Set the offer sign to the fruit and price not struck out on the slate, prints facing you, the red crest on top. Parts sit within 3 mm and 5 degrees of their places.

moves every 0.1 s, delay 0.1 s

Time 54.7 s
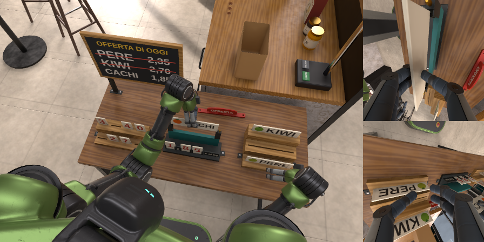C562 R587746321459583537409460490025t500478645i512521646m488521646e536738253 L509736372518591463525532591000t500502641i512488647m488487647e454723315

L499504499
L499506499t500477485
L499507499
L499508499
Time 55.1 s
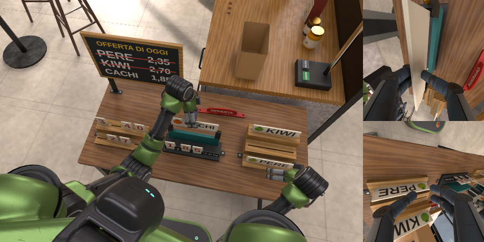C562 R587746321459583537409460490025t500478645i512521646m488521646e536738253 L510737373518591463525532591000t500502641i512488647m488487647e453723314

L499508499
L499508499
L499506499
L499504499
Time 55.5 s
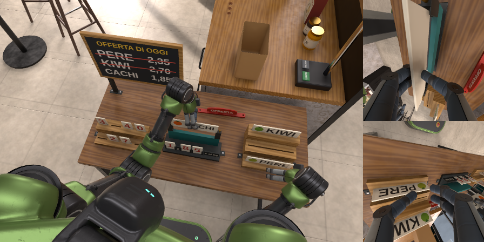C562 R587746321459583537409460490025t500478645i512521646m488521646e536738253 L510740373518591463525532591000t500502641i512488647m488487647e453724313

hold
hold
hold
L499503499
L498507499
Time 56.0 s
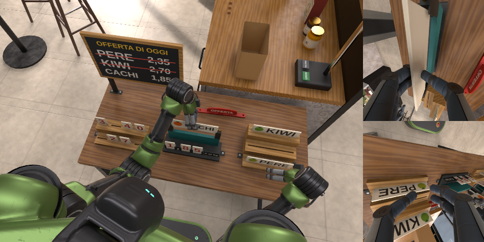C562 R587746321459583537409460490025t500478645i512521646m488521646e536738253 L510741373518591463525532591000t500502641i512488647m488487647e453724313

L498512499
L498515499
L498517499
L499517499
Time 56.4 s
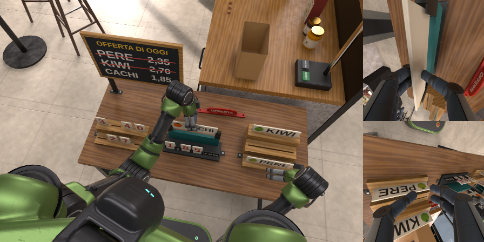C562 R587746321459583537409460490025t500478645i512521646m488521646e536738253 L509745372518591463525532591000t500502641i512488647m488487647e452725312

L499516499
L499514499
L499511499
L499508499
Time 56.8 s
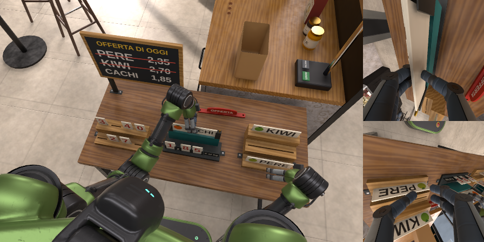C562 R587746321459583537409460490025t500478645i512521646m488521646e536738253 L509751372518591463525532591000t500502641i512488647m488487647e451726310

hold
hold
hold
hold
L499500499t500488494i500516493m500516493
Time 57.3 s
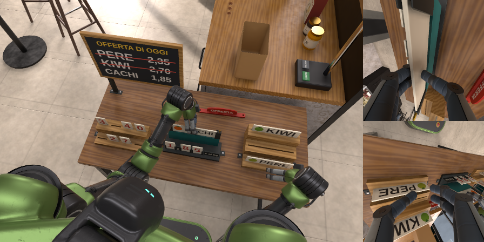C562 R587746321459583537409460490025t500478645i512521646m488521646e536738253 L510752372518591463525532591000t500502641i512488647m488487647e450726310

Lt500501500i500501500m500501500
Lt500501500i500499500m500499500
L499499499t500502500i500498500m500498500
L499495499t500503500i500497499m500497499
L499490499t500511501i500493499m500493499
L499480499t500517503i500493499m500493499
L499471500t500513503i500495500m500496500
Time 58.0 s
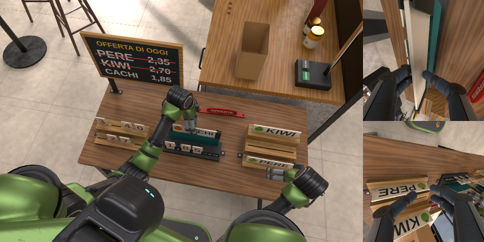C562 R587746321459583537409460490025t500478645i512521646m488521646e536738253 L510751372518591463525532591008t500508642i512483647m488483647e450726310

L503462504501500500500i500498500m500499500
L509459510502499499500t500503501
L521476522505498497500
L531498532507497494500
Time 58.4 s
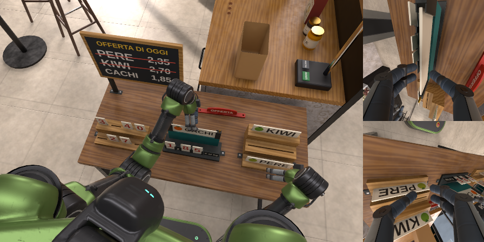C562 R587746321459583537409460490025t500478645i512521646m488521646e536738253 L511739374519592465525530592025t500521645i512479647m488479647e454722315

L538517540509496493500
L541525543510495492500
L542528544511495492500
L542530544511494492500
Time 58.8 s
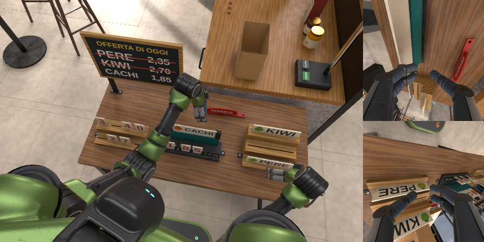C562 R587746321459583537409460490025t500478645i512521646m488521646e536738253 L522742385525593472523522595026t500521645i512479647m488479647e458719319

L542531544511495492500
L542531544511495492500
L539532541511495492500
L533532535510495493500
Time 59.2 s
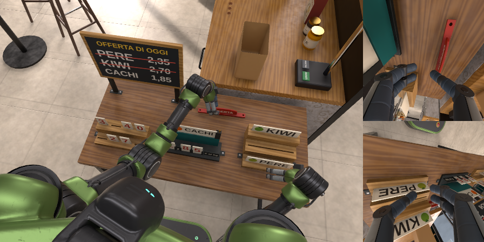C562 R587746321459583537409460490025t500478645i512521646m488521646e536738253 L538753402535593485519508598026t500522645i512479647m488479647e465711325

L522531524
L511528512
L503520504
hold
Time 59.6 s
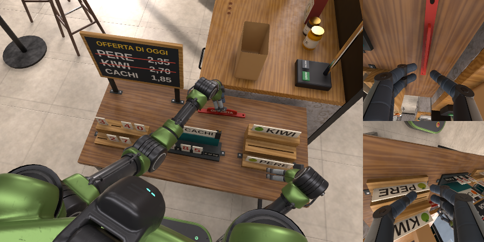C562 R587746321459583537409460490025t500478645i512521646m488521646e536738253 L546763410540592493515501599026t500522645i512479647m488479647e468706328

hold
hold
L499500499
hold
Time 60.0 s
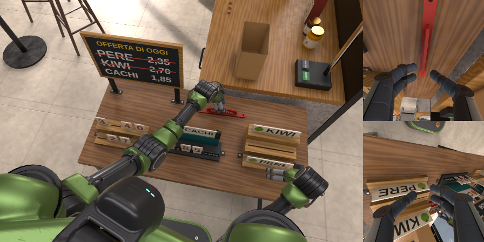C562 R587746321459583537409460490025t500478645i512521646m488521646e536738253 L546765410540591494515500599026t500522645i512479647m488479647e468706328

hold
L499510499t500496501i500505500m500505500
L498520498
L498525498500500499500t500495500i500505500m500506500
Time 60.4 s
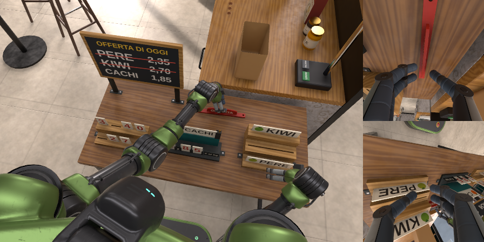C562 R587746321459583537409460490025t500478645i512521646m488521646e536738253 L546767410540591494515500599022t500520646i512481647m488481647e468706328

L498522499t500494500i500505500m500506500
L499514499t500494500i500505500m500506500
L499507499t500495500i500505500m500506500
L499502499t500494500i500506500m500506500
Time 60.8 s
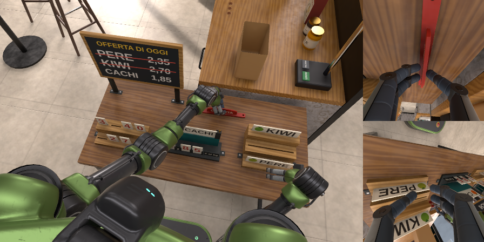C562 R587746321459583537409460490025t500478645i512521646m488521646e536738253 L546774410541591493515500599009t500513646i512486647m488488647e469705329

Lt500494500i500506500m500506500
Lt500499500i500506500m500501500
Lt500493497i500505498m500506497
L499498499t500480489i500514493m500516492
L499496499t500469480i500523487m500525487
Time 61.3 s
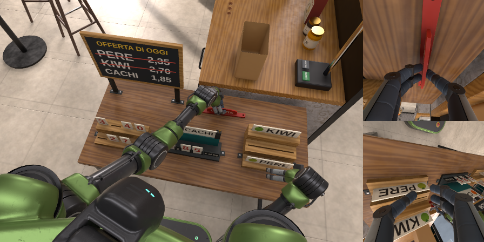C562 R587746321459583537409460490025t500478645i512521646m488521646e536738253 L546774410541591494515500599002t500510646i512491647m488491647e469705329

L499489499t500467477i500526485m500527485
L499481499t500468478m500527484
L498469499t500469479m500528484
L498459499
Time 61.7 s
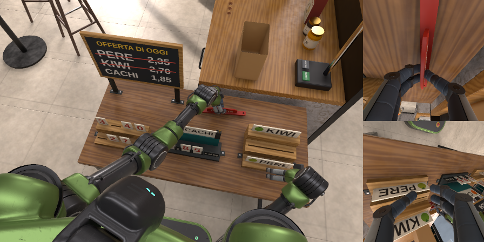C562 R587746321459583537409460490025t500478645i512521646m488521646e536738253 L546772410541591494515500599000t500508644i512491647m488491647e468706328

L498450498i500526484
L497445497
L492443491
L485445484499501500500
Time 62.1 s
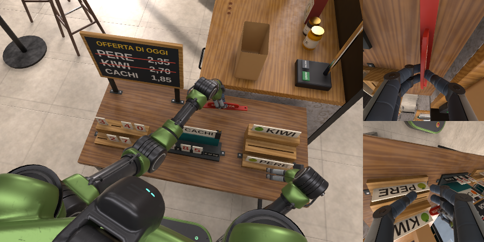C562 R587746321459583537409460490025t500478645i512521646m488521646e536738253 L545755410541591494515500599000t500508644i512491646m488492647e467708327

L474453473498502501500
L464461463496503501500
L457469456496504501500
L454474452495504501500
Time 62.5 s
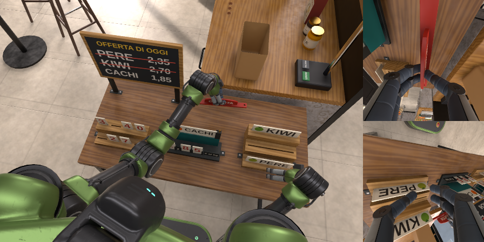C562 R587746321459583537409460490025t500478645i512521646m488521646e536738253 L539742403540591492516501599000t500508644i512491646m488492647e464713323

L453476451495504501500
L453477450495504501500
L453478451495504501500
L454479452495504501500t500470481
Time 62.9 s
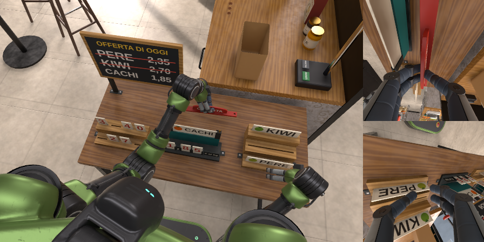C562 R587746321459583537409460490025t500478645i512521646m488521646e536738253 L523733386539591486521506598000t500508644i512491646m488492647e454724314

L460481458496504501500
L467485465496503501500
L478492477
L488499488498501500500
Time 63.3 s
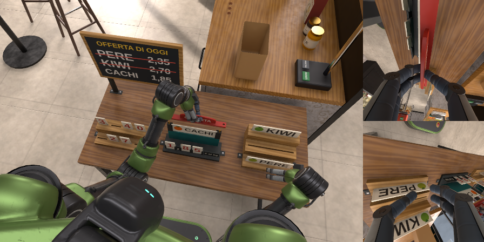C562 R587746321459583537409460490025t500478645i512521646m488521646e536738253 L511727373538591481524510597000t500508644i512491646m488492647e448728309

L495503495
L498503498
hold
hold
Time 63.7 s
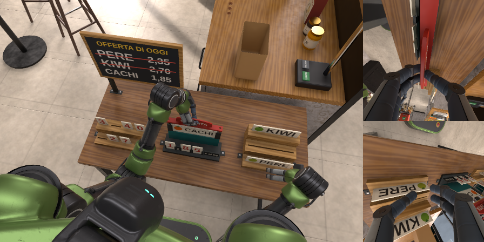C562 R587746321459583537409460490025t500478645i512521646m488521646e536738253 L509728371537590480524512596000t500508644i512491646m488492647e447728308

hold
L499503500500501499500
L500506500500501498500
L500507500
L499506500
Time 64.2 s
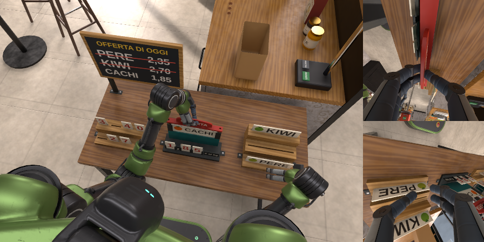C562 R587746321459583537409460490025t500478645i512521646m488521646e536738253 L509729371538590479525511596000t500508644i512491646m488492647e447729307

L499506499
L499506499
L499505499
hold
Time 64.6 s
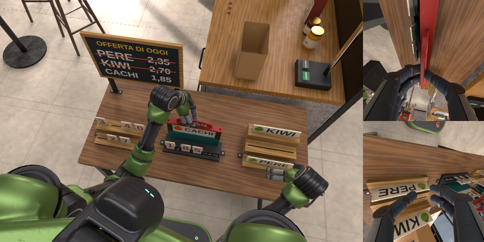C562 R587746321459583537409460490025t500478645i512521646m488521646e536738253 L509731371539590479525511596000t500508644i512491646m488492647e446729306

hold
hold
hold
L499504499
L499508499
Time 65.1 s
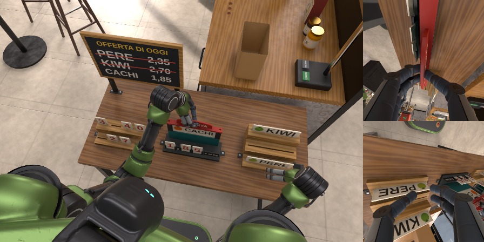C562 R587746321459583537409460490025t500478645i512521646m488521646e536738253 L509732371539590479525511596000t500508644i512491646m488492647e446729306

L499508499t500471481i500527484m500529483
hold
hold
hold
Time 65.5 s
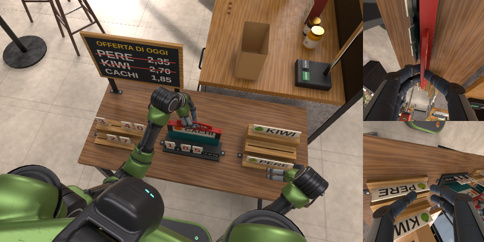C562 R587746321459583537409460490025t500478645i512521646m488521646e536738253 L509734371539590479525511596000t500508644i512491646m488492647e445730305

L499501499t500477487i500521489m500522488
Lt500492497i500508497m500508497
Lt500501500i500499500m500499500
L499500499t500502500i500498500m500498500
L499496499t500503500i500497500m500497500
L499490499t500504500i500497500m500497500
L499480499t500513500i500489499m500488499
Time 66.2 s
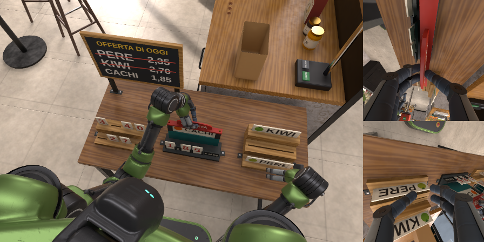C562 R587746321459583537409460490025t500478645i512521646m488521646e536738253 L509733371539590479525511596007t500512645i512488647m488488647e445730305

L495472500500499500500t500517501i500484500m500484500
L478474505501495500500
L458481510501490500500
L441491512502486500500t500503500i500497500
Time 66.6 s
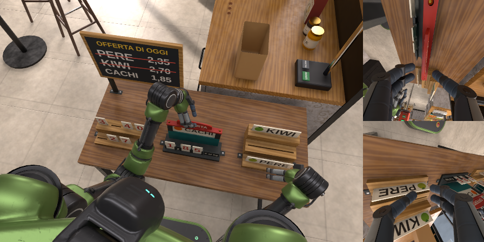C562 R587746321459583537409460490025t500478645i512521646m488521646e536738253 L504726373540590482521511597038t500528646i512473647m488473647e445729308

L432498512503484500500
L427502509503483500500
L426503505504482500500
L426503501504482500500
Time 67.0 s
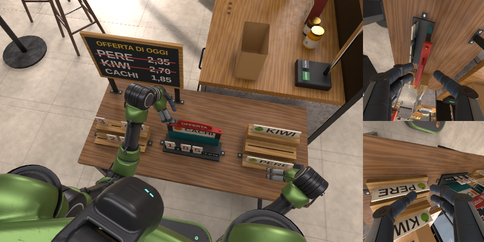C562 R587746321459583537409460490025t500478645i512521646m488521646e536738253 L482726377543590492503507600040t500529646i512472647m488472647e436732304

L427502497504482501500
L428501492503482501500
L431500489503482501500
L441500487503484501500
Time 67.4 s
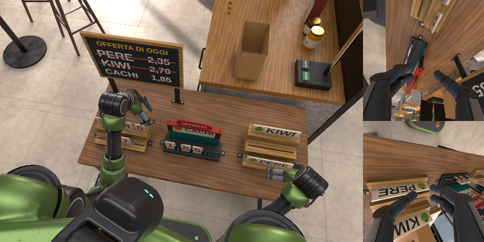C562 R587746321459583537409460490025t500478645i512521646m488521646e536738253 L459726376543590505482503598040t500529646i512472647m488472647e428735295

L454499488502487501500
L471499491
L486499495501496501500
L495500498
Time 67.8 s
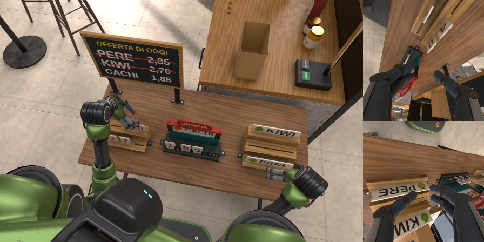C562 R587746321459583537409460490025t500478645i512521646m488521646e536738253 L447726373541590511471501596040t500529646i512472647m488472647e426737290

hold
hold
hold
hold
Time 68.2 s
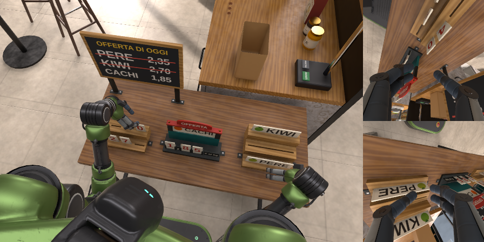C562 R587746321459583537409460490025t500478645i512521646m488521646e536738253 L446726373541591512471501596040t500529646i512472647m488472647e426737289

hold
hold
hold
hold
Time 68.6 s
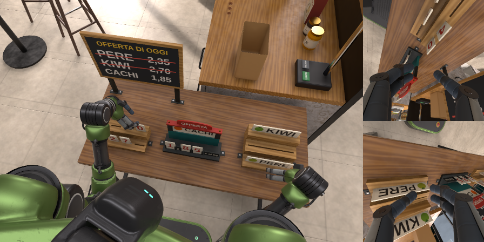C562 R587746321459583537409460490025t500478645i512521646m488521646e536738253 L446726373541591512471501596040t500529646i512472647m488472647e426737289

done
